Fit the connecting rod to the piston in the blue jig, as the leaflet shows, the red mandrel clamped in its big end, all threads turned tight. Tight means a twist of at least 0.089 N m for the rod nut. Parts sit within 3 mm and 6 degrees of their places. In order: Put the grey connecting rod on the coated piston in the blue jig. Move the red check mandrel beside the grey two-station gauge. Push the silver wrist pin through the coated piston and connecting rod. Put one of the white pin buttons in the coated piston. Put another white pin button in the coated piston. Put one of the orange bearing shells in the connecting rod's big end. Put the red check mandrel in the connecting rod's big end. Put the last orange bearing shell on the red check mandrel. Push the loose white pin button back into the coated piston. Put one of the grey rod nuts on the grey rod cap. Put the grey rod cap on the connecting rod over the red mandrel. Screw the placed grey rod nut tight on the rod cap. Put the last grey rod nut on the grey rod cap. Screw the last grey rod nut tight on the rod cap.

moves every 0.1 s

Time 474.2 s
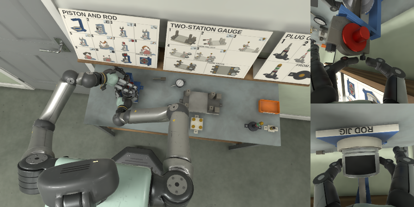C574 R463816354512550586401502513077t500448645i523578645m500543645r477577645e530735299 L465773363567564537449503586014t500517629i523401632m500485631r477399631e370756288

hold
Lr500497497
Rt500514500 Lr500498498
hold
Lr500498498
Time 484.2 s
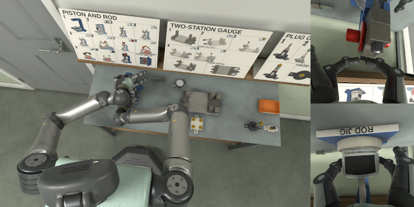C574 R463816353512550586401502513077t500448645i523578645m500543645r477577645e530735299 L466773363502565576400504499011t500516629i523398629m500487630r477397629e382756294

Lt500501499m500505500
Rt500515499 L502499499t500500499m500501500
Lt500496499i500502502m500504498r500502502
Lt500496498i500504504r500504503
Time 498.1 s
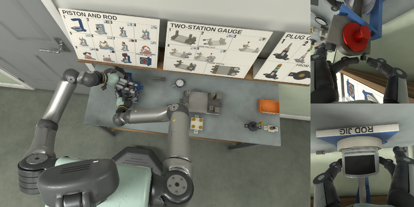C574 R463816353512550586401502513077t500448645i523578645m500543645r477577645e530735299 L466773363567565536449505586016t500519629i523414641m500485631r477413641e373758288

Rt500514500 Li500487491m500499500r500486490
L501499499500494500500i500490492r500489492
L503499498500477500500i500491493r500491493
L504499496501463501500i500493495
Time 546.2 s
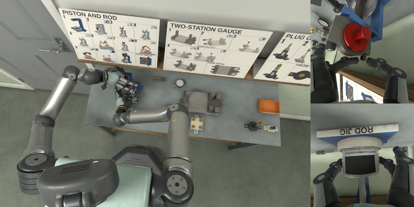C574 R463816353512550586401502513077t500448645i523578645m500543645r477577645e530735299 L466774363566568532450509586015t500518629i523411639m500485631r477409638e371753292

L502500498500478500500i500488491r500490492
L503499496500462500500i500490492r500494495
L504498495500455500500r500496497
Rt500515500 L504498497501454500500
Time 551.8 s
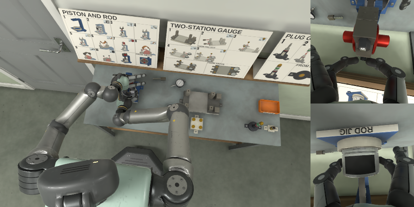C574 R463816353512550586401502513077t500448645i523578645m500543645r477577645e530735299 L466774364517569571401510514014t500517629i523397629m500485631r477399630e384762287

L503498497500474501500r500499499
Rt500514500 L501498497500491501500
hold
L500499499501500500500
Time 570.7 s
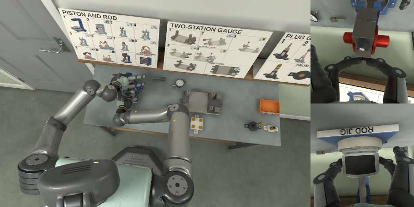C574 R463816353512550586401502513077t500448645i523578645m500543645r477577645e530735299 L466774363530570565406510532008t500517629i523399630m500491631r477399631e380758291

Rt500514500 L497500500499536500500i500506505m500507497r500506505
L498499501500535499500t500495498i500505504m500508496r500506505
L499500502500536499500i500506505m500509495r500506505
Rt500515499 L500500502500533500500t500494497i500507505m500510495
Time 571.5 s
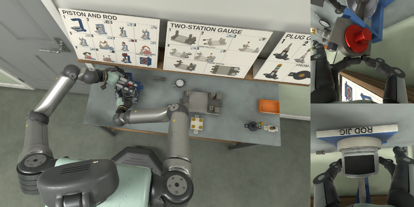C574 R463816353512550586401502512077t500448645i523578645m500543645r477577645e530735299 L465774363565570530449511585008t500516629i523410639m500490631r477412641e366747295

hold
Rt500515500 Lt500495498m500508496r500498499
Lt500499499m500503499r500498499
Rt500515499 Lt500501500m500499500
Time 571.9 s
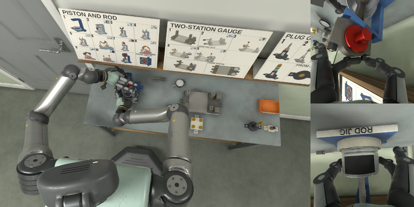C574 R463816353512550586401502513077t500448645i523578645m500543645r477577645e530735299 L465774363565570530449511586008t500516629i523411640m500490631r477413641e366747296

hold
Lt500502500m500499500
Rt500514500 Lt500502500m500499500
Lt500503500m500497500r500499499
Lt500501500m500496500
Rt500515500
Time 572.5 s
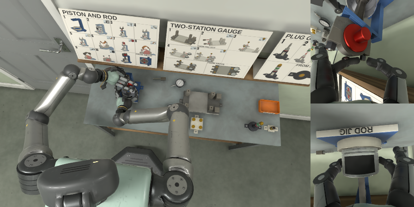C574 R463816353512550586401502513077t500448645i523578645m500543645r477577645e530735299 L466774364565570530449511585014t500519629i523411640m500487631r477414642e366747296

Rt500515499 Li500498498r500497498
Lt500499500i500492494r500494496
Li500493495r500489493
Rt500514500 L501500498500496500500t500499500i500492494r500484488
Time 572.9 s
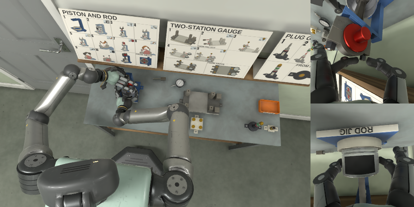C574 R463816353512550586401502513077t500448645i523578645m500543645r477577645e530735299 L466774364565570530449511585015t500518629i523408638m500485631r477411640e366747296

L502500498500479500500t500499500i500489491
L503499497500462501500i500492493r500491493
L504498495500455501500i500492493e526521493
Rt500515500 L504498496500454500500i500493494r500496496e543523498
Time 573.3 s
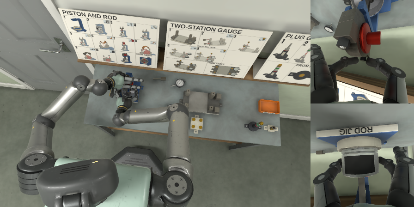C574 R463815353512550586401502513077t500448645i523578645m500543645r477577645e530735299 L466775363539570559412511545015t500517629i523402633m500485631r477401632e371753292

Rt500515499 L504498497501456500500r500496497e564528496
L505498498502459500500i500496496e574531485
L504497498501473501500r500496497e552521485
L501498497500489501500r500498498e519506495
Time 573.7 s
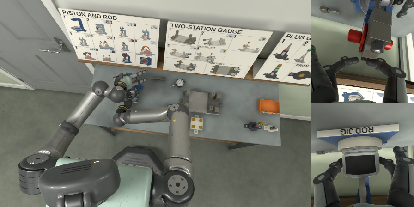C574 R463816353512550586401502512077t500448645i523578645m500543645r477577645e530735299 L466774364509570571401512501015t500518629i523398630m500485631r477398630e396765287

Rt500514500
Lt500499499
Lr500498498
L501499498
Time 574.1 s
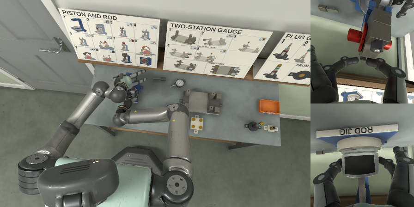C574 R463816353512550586401502513077t500448645i523578645m500543645r477577645e530735299 L466774364507570571401512499015t500517629i523398629m500485631r477399631e397765287

Rt500515500
Lt500498500m500503500r500498498
Rt500515499 Lt500495500m500505499
Lm500505500
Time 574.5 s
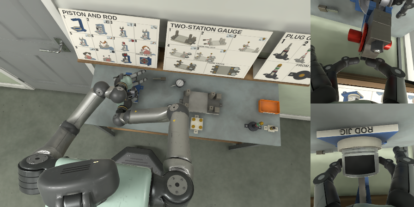C574 R463816353512550586401502513077t500448645i523578645m500543645r477577645e530735299 L466774363507570571401511498010t500515629i523398629m500488631r477400631e397765287

Lt500501500m500505500
Rt500514500 Lm500505500
Lt500499499i500501501m500503498r500498498
Lt500495497i500503503m500505496r500501500
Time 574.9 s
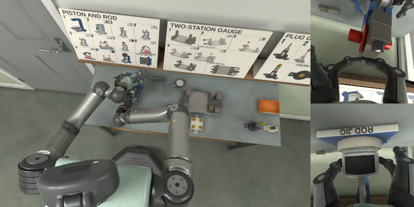C574 R463816353512550586401502513077t500448645i523578645m500543645r477577645e530735299 L466774363507570571401511499008t500516629i523398629m500491631r477400632e397765287

Rt500515500 Lt500492496i500506505m500508494r500504503
Li500506505r500506505
Rt500515499 Lt500492496i500506505r500505504
Li500506505m500509494r500503502
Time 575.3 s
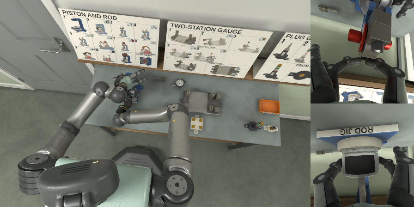C574 R463816353512550586401502513077t500448645i523578645m500543645r477577645e530735299 L466774363507570571401511499008t500515629i523404635m500490630r477408638e397765287

Li500507505r500503502
L500499499500506500500i500507505
Rt500514500 L500500500500519500500i500507504r500503502
L498500500500530500500i500507504m500509495e443476516
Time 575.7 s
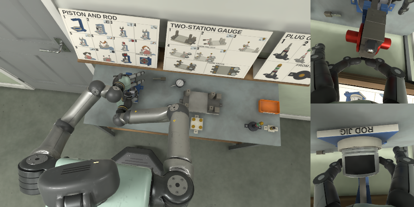C574 R463815353512550586401502512077t500448645i523578645m500543645r477577645e530735299 L466774363520570569402511517007t500515629i523412640m500490630r477411640e391763289

L497500500499534500500
L498500500499536500500i500506503
Rt500515500 L499500500500536500500
L499500501500535499500i500505502
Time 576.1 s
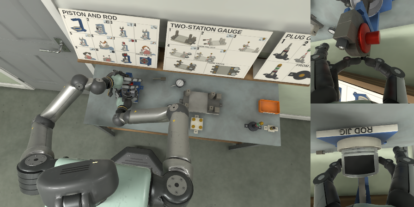C574 R463816353512550586401502513077t500448645i523578645m500543645r477577645e530735299 L466774363551570549424511564007t500515629i523419644m500490630r477413641e371753292

L500500502500535500500
Rt500515499 L500500502500530500500i500503501
L501500501500516499500
L501500500500505500500
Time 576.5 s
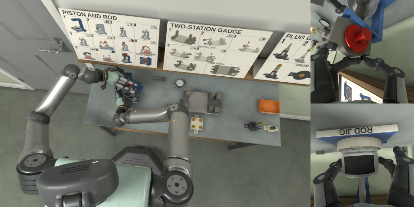C574 R463816353512550586401502513077t500448645i523578645m500543645r477577645e530735299 L465774363565570530449512585008t500515629i523422645m500489630r477413641e367748295

Rt500514500
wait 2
Rt500515499 Lt500496498m500507497
Lt500499499m500502499
Lt500501500m500499500
Rt500514500
Lt500502500m500499500
Lt500502500m500498500
Rt500515500 Lt500503500m500498500
Lt500501500m500498500
Rt500515499 Lm500498501
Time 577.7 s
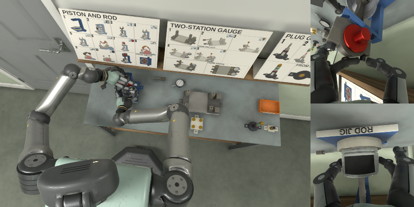C574 R463816353512550586401502513077t500448645i523578645m500543645r477577645e530735299 L466775364565570529449511585013t500517629i523422645m500486630r477413641e367747296

Lm500499500
L501499498500494500500i500490495r500494496
Rt500514500 L502499497500477500500i500486492m500499500r500492494
L503499496500462500500i500482490
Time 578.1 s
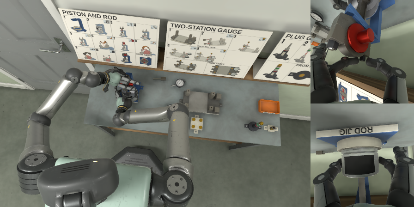C574 R463816353512550586401502513077t500448645i523578645m500543645r477577645e530735299 L466775364560570538437512577014t500517628i523415641m500486630r477408638e367750294

L504499496500455500500i500485490r500496497
Rt500515500 L504499497500454501500i500490493r500495496e544521499
Rt500515499 L504497498501456501500i500495495r500489491e567528495
L505497498502460500500e574531484
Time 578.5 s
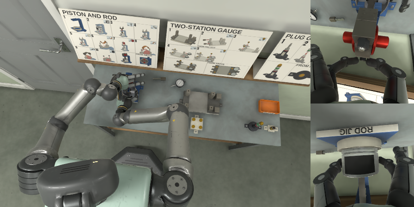C574 R463816353512550586401502513077t500448645i523578645m500543645r477577645e530735299 L466774364519570568402513515014t500517629i523401633m500485630r477403634e385759291

L503498497501473501500i500496496e550521485
Li500498498
Rt500514500 Lt500499500r500499499
hold
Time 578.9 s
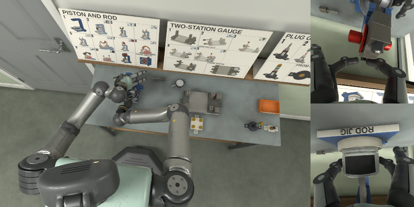C574 R463816353512550586401502513077t500448645i523578645m500543645r477577645e530735299 L466775363508571570401511499014t500517629i523403634m500485630r477398629e398765286

Li500498498
hold
Rt500515499
Lt500497500i500493494m500503500
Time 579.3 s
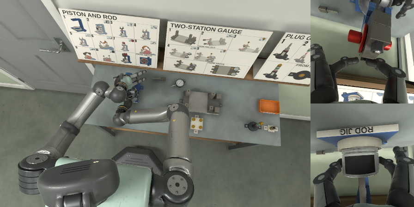C574 R463816353512550586401502513077t500448645i523578645m500543645r477577645e530735298 L466775363507570571401511499014t500517629i523405635m500485630r477398629e398765286

Lt500495500m500504500
Rt500514500 Lm500504500
Lt500501500m500505500
Lm500504501
